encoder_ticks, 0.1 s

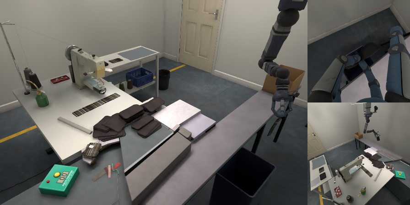R joints 24 -25 131 1 -68 114, 284 -126 902, 56 -25 -79, -67 -69 -26, 1, tips 0 -5 145, 98 0 142, -1 12 143, -89 0 145. Torso joints 453. Base. Camera 993 -1114 1621, -81 24 -54, 29 96 -1
2316,1769,3539,2058,1271,3350,1,0,-5,145,98,0,142,-1,12,143,-89,0,145,453,0,0,2048

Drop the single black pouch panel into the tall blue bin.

2329,1771,3551,2033,1257,3363,0,0,13,132,99,0,141,0,-12,128,-89,0,145,427,0,0,2048
